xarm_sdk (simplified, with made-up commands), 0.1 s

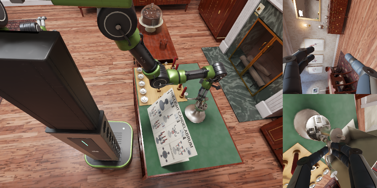R 133 -699 990, -45 23 -87, -83 26 50, 5, tips 0 -11 145, 12 11 146, -12 12 147. L 501 325 1233, 95 24 -18, -17 -4 -98, 80, tips 0 49 146, 12 -48 147, -12 -48 147. Base. Camera -368 -304 1817, 53 -1 -85, 2 -100 2
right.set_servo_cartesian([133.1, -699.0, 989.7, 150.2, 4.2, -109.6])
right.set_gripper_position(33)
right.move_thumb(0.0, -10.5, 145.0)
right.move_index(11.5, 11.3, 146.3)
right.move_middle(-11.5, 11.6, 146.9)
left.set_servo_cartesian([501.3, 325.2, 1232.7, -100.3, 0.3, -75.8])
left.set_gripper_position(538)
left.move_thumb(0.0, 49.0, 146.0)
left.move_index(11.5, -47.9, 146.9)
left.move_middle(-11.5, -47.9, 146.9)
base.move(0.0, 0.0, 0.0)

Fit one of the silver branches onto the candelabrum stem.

right.set_servo_cartesian([133.7, -698.6, 979.7, 150.2, 4.3, -109.6])
right.set_gripper_position(0)
right.move_thumb(0.0, 9.2, 135.4)
right.move_index(11.5, -5.5, 138.4)
right.move_middle(-11.5, -7.3, 138.0)
left.set_servo_cartesian([501.3, 325.4, 1232.6, -100.3, 0.2, -75.8])
left.set_gripper_position(539)
left.move_thumb(0.0, 49.2, 146.0)
left.move_index(11.5, -47.9, 146.5)
left.move_middle(-11.5, -47.9, 146.5)
